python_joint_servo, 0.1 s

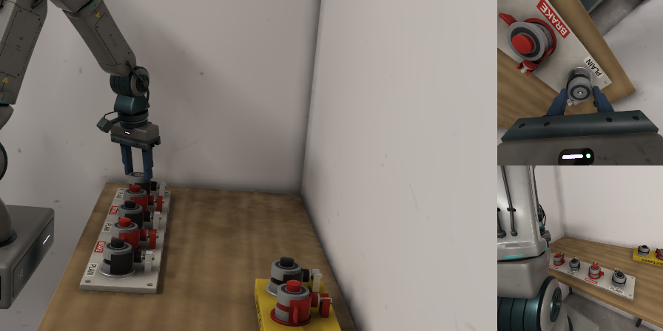R joints -27 13 23 126 -8 31 -1, 340 317 74, 11 16 -98, -83 55 0, 49. Torso joints 464. Camera 534 -1403 543, 4 97 -24, 100 -2 8
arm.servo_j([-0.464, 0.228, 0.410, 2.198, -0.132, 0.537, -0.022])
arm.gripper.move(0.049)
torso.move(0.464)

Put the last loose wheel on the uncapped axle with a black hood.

arm.servo_j([-0.471, 0.241, 0.404, 2.205, -0.145, 0.518, -0.012])
arm.gripper.move(0.043)
